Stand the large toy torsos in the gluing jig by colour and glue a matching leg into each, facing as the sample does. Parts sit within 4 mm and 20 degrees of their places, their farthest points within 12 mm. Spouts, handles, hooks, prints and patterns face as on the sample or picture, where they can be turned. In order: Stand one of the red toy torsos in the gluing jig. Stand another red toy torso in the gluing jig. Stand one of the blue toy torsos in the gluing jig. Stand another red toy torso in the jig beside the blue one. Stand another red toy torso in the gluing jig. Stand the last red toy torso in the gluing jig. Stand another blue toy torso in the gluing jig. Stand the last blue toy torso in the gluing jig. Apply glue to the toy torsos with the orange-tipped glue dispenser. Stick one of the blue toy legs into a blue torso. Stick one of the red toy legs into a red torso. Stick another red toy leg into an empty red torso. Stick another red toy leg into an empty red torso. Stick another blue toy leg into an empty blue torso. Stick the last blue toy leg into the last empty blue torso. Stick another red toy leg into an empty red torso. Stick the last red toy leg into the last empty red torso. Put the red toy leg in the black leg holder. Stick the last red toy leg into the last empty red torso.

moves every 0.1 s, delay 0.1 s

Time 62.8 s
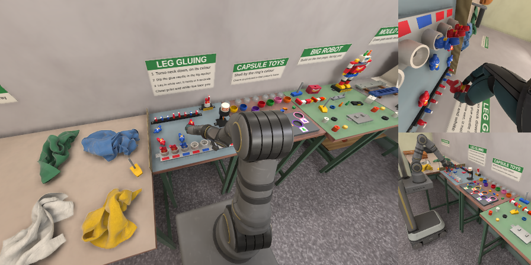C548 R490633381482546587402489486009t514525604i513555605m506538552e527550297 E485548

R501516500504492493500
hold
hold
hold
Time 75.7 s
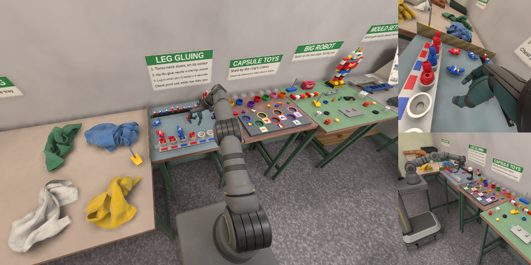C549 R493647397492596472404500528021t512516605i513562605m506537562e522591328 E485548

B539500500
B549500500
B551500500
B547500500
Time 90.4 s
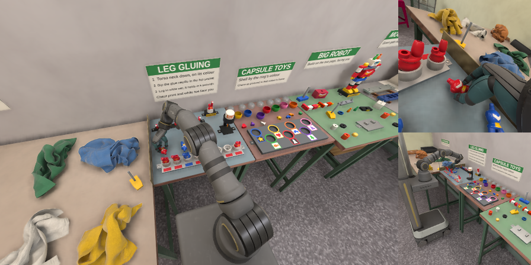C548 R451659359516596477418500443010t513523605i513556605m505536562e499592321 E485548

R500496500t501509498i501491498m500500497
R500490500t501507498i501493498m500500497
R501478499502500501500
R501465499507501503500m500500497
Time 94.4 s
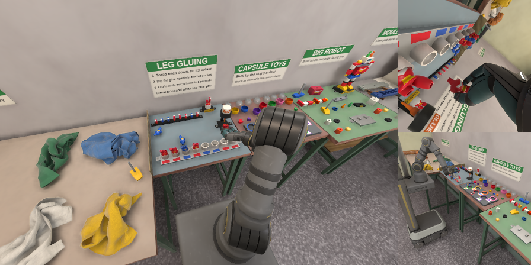C548 R533630374476518595403500476010t513524604i513555605m505538553e540555303 E485548

hold
hold
hold
hold
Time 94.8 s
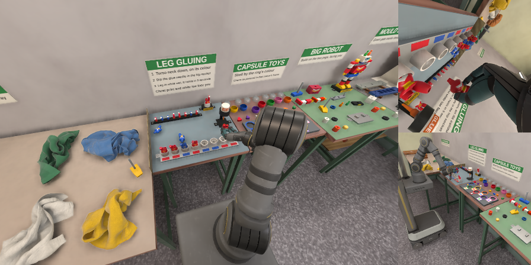C548 R532630374475518595403500475010t513524605i513555605m505537553e540556301 E485548

hold
hold
R500511501t500506498i501494498
R499523501501501500500t500505499i501495499m500500501
R499534501501502501500t499504499i500496499m500500502
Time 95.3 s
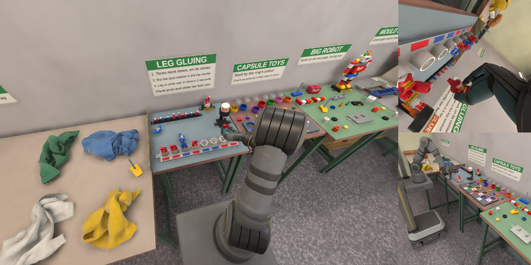C548 R532631374475518595403500475010t513524605i513555605m505537553e540556302 E485548

R499538501t500504499
R500534500501502499500m500500502
R500528500501501497500
R500521500502500494500
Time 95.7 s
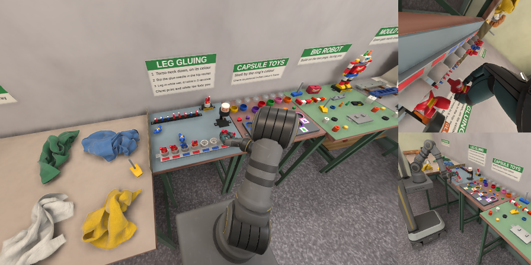C548 R532642374477516596403500476010t512524605i512556605m505537555e543562310 E485548

R501516500502500493500
R501512500501500496500
R501509500500500499500
R500505501499500501500
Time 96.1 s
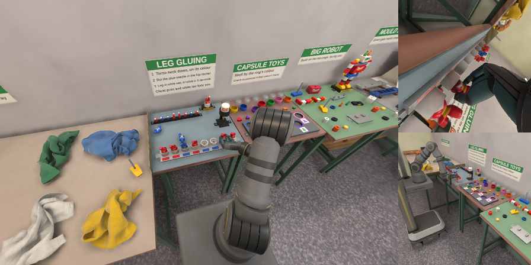C548 R532648374478516596403506477010t513524604i512556605m505537556e543565313 E485548

hold
hold
hold
R501500500t500503499i501496499m500500501
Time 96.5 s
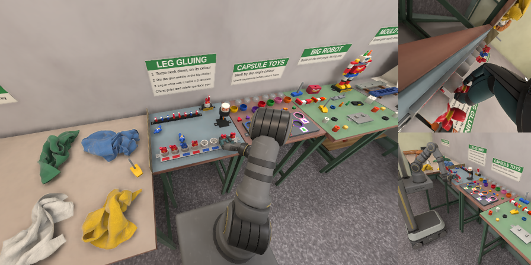C548 R532649375478516596403505477010t513524604i512556605m505537556e544566314 E485548

Rt500501500i500499500
Rt500499500i500501500m500500499
Rt500498500i500501500m500500499
Rt500497500i500502500
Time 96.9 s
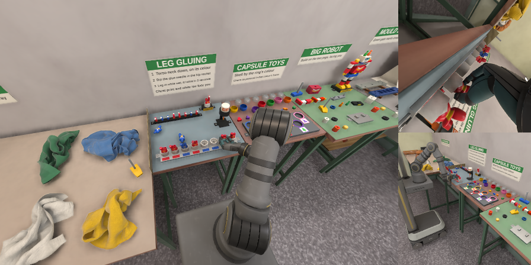C548 R532649374478516596403505477011t513524604i512558605m505537556e544566314 E485548

Rt500497500i500502500
Rt500494500i500505500m500500501
Ri500505500m500500502
Rt500496500i500503500m500500505
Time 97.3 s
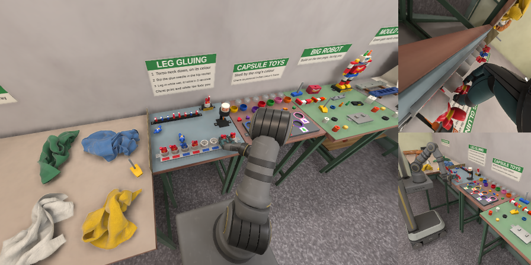C548 R532649374478516596403505477017t513519604i512561605m505537556e544566314 E485548

Rm500500505
R500500499i500499500m500500504
R501499494t500499500
R503497489
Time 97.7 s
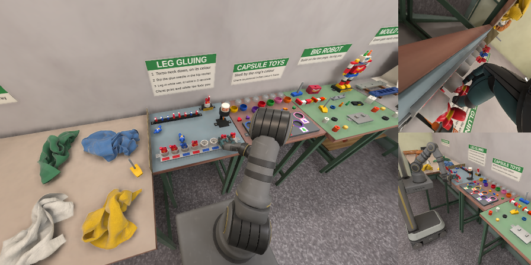C548 R532649374478516596403505477021t513517604i512563605m505537561e544566314 E485548

R503489487m500500501
R503480488
R502471492496501501500
R499467496490503503500
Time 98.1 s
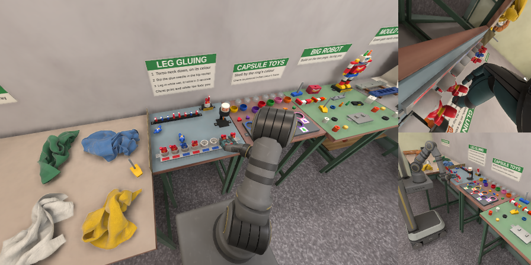C548 R533645370478517596403505477021t513516604i512563605m505536562e544563311 E485548

R493471501484504505500
R486478506480505506500
R476487510477505506500
R466492513476506506500
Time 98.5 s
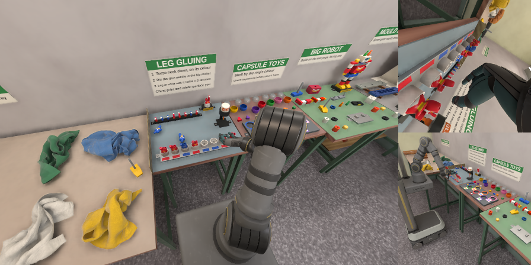C548 R531637371481532593402497481021t513516604i512563605m505536562e540555301 E485548

R458495516476506507500
R453496518476506507500
R451497519476506507500
R450497519476506507500
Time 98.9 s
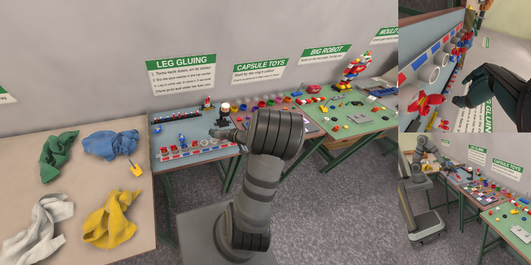C548 R518636375483554582402486490021t513516604i512563605m505536562e534552296 E485548

R450497519476506507500
R450497520476506507500
R450497520476506507500
R450498520476506507500
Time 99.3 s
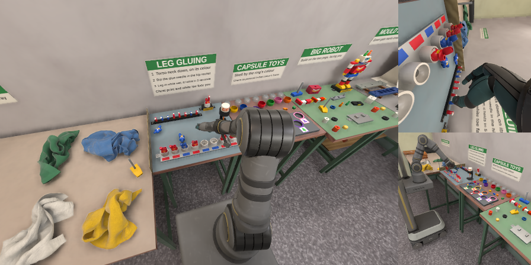C548 R502636381483573566403477501021t513516604i512563605m505536562e530552296 E485548

R450498520476506506500
R450498520476506506500
R450498520476506507500
R450498520476506507500
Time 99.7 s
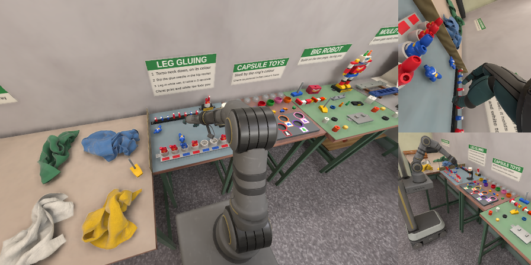C548 R486636387482587545405473514021t513516604i512563605m505536562e525555301 E485548

R451498520476506507500
R451499520476506507500
R451499520476506507500
R451499521475506507500
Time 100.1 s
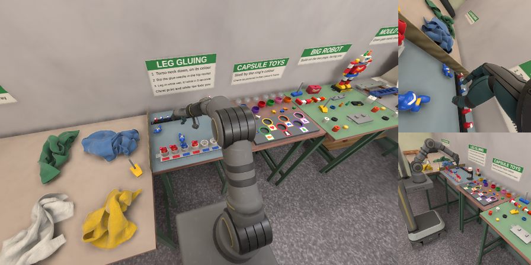C548 R469636393477595522408471528021t513516604i512563605m505536562e519561309 E485548

R452499520475507507500
R454500519476507507500
R461504517476507507500
R469509514476506507500
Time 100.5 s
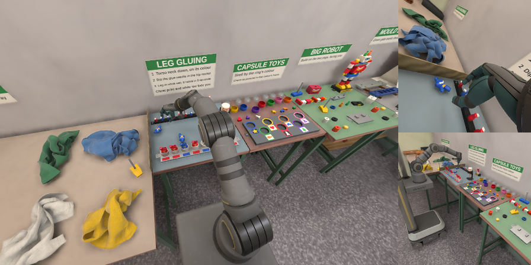C548 R454636398470596497413474542021t513516604i512563605m505536562e511573318 E485548

R480519510476506507500
R489527507477506507500
R496529504480506506500
R499524502484504505500
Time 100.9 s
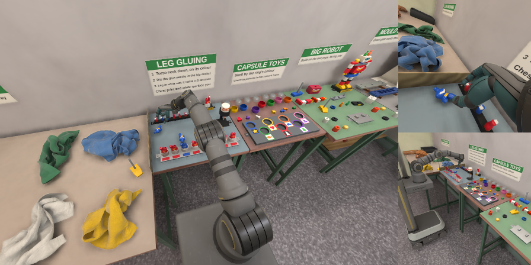C548 R447642401463589475417481553021t513516604i512563605m505536562e508590327 E485548

R500515501489503504500
hold
hold
R501500500
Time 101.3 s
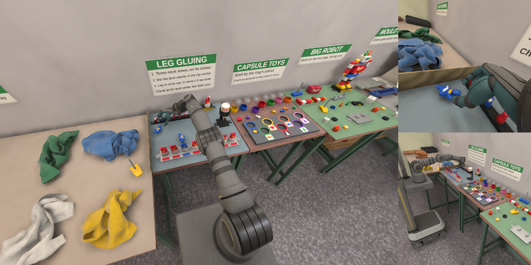C548 R447647401459584465420485558021t513516604i512563605m505536562e509600330 E485548

hold
hold
R496507496501501500500
R492515492
R489520489501501499500
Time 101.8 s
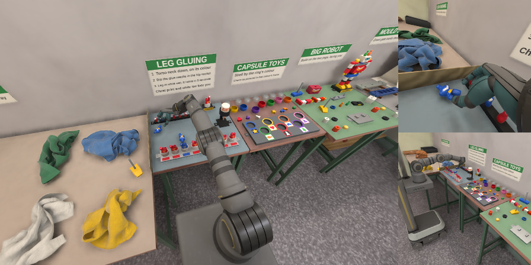C548 R446648401458584465420484558021t513516604i512563605m505536562e509600330 E485548

R489521489
R491517490
R493512492
R495507495
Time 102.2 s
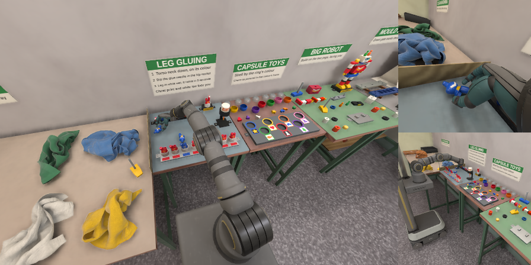C548 R443655397459585466421485559021t513516604i512563605m505536562e507597328 E485548

R498503498
hold
hold
Rt500505500i500495500
hold
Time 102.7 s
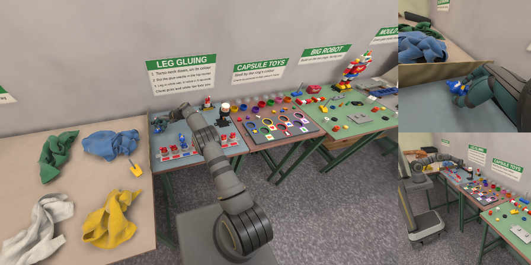C548 R442656396459585466421485559021t513516604i512563605m505536562e506597328 E485548

Ri500494500
Rt499504500i500494500
Rt499504500i500494500
Rt499504500i500494500
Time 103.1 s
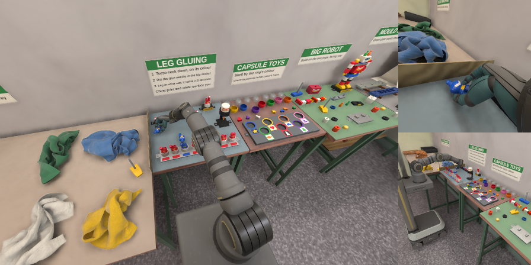C548 R442656396459585466421485559013t513521604i512557606m505536562e506597328 E485548

Rt500502499i501496499
Rt501508498i502490497m500500498
Rt501514496i503486495m500500497
Rt500509498i501492498
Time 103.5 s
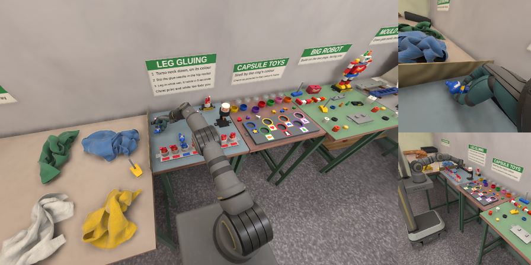C548 R442656396459585466421485559010t513522604i513553605m505537561e506597328 E485548

R500496500t500507498i500495498m500500497
R500489500m500500497
R500477500502499500500
R501464499507498499500m500500497
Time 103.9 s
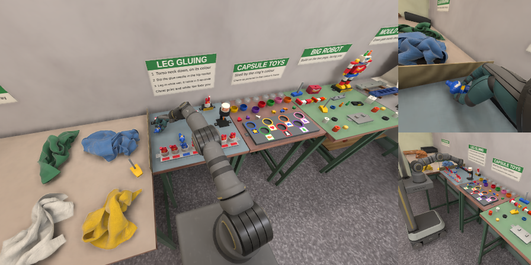C548 R442655396459585467421485559010t513523604i513554605m505537557e506597328 E485548

R502454498512495498500
R504449496517493497500
R510450493520492496500t501506499i501493499m500501498
R517456490522491496500
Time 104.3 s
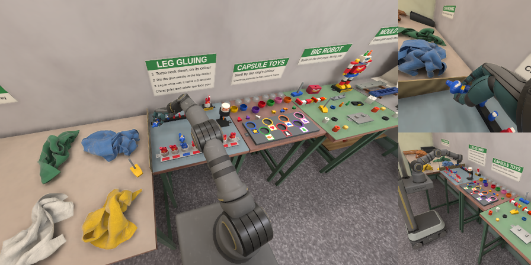C548 R443639396463590479417478551011t513523604i513554605m505537555e506583323 E485548

R525464487523491496500
R532474483523491496500t500508498i501492497
R539484481522491496500t501510498i502490497m500500499e524458472
R543492479522491495500t501511497i502489496
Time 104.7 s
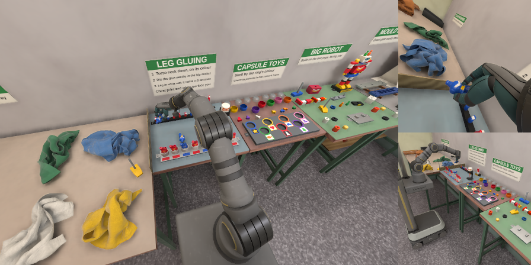C548 R450630392467595497412471537011t513522604i513554605m505538554e509572316 E485548

R545497478522491495500t501513496i502488496
R545499477523491495500t501515496i502486496
R545500477523490495500i502486495
R546500477523490495500
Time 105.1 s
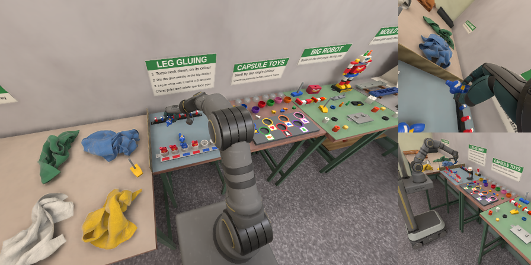C548 R464629386471594518408468521010t513523604i513553605m505538553e517560307 E485548

R546501478522491495500i502485495
R546501478522491496500
R546501479522491496500
R546501479523491496500
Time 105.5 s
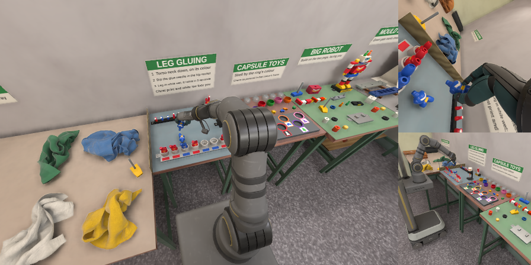C548 R479629380473588538405469503010t513523604i513553605m505538553e524553299 E485548

R546501479523491495500
R545501478523491495500
R544501479522491495500
R541502481522491496500
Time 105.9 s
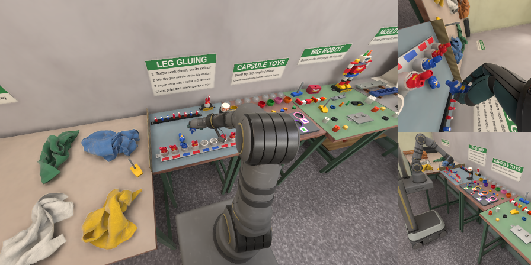C548 R494629373472577557404475487010t513523604i513553605m505537553e528550291 E485548

R536505484522491496500
R528509487523491496500t501512496i502488496
R520517491523491495500t501507498i501493498
R512528494523491495500t501506499i501495499
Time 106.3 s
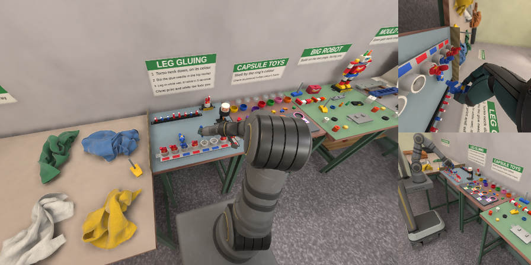C548 R505630368469562572405485472010t513523604i513553605m505538553e531549288 E485548

R507533497521492496500
R504530499518493496500
R502521500513495497500m500500501
hold
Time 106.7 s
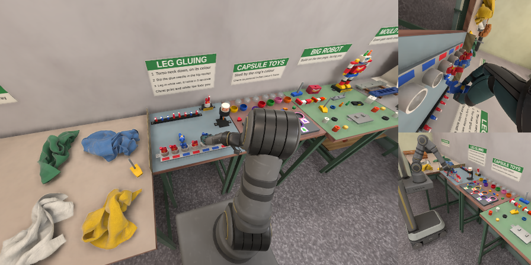C548 R507639367465546581408497462011t514523604i513554605m505538553e532552296 E485548

R500505500
hold
hold
hold
R500503501t500505499
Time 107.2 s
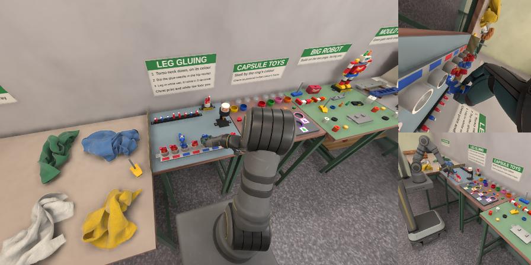C548 R507641367464543583408500460011t514523604i513554605m505537554e533553299 E485548

R500507501t500504499i500496499m500500501
R500512501501500499500t500503499m500500502
R501515501501500497500i500497499
R501515501502500494500t500503499m500500502
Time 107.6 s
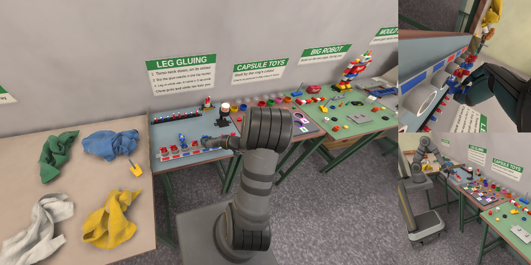C548 R507643368464543583408500460011t514522604i513554605m505537555e533554301 E485548

R501514500502499493500
R501511500
R501509500500500499500
R501507501
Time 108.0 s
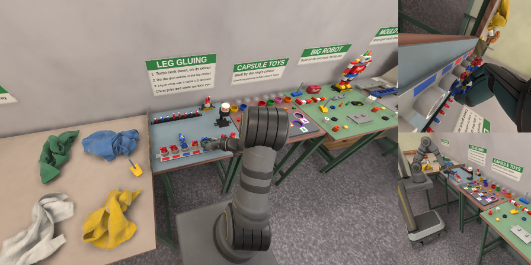C548 R507647368466543584409507459011t512523604i512556605m505537556e533555303 E485548

hold
hold
hold
Rt501501500i501496499m500500501
Rt500501500i500499500
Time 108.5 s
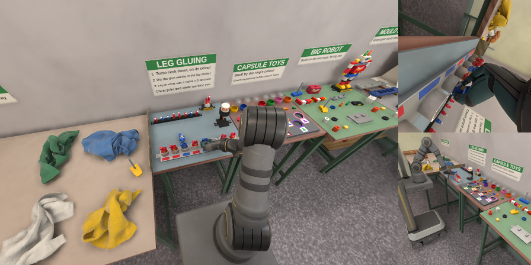C548 R507649368466543583409506460012t513523604i512556605m505537556e533556304 E485548

Rt500499500i500501500m500500499
Rt500499500i500501500m500500499
Rt500498500i500502500
Rt500497500i500502500
Rt500495500i500505500m500500501
